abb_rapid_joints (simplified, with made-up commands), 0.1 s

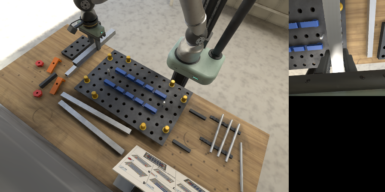R joints 43 24 0 87 0 69 -42, 436 -365 226, 0 -1 -100, -2 -100 1, 25. Torso joints 520. Base. Camera 838 110 807, -45 -21 -87, -52 85 7
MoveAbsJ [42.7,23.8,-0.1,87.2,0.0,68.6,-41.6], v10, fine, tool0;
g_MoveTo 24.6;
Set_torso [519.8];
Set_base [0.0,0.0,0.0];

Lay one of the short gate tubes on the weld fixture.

MoveAbsJ [41.6,25.3,0.1,92.6,0.0,61.8,-40.5], v300, fine, tool0;
g_MoveTo 0.0;
Set_base [0.0,-0.2,0.0];
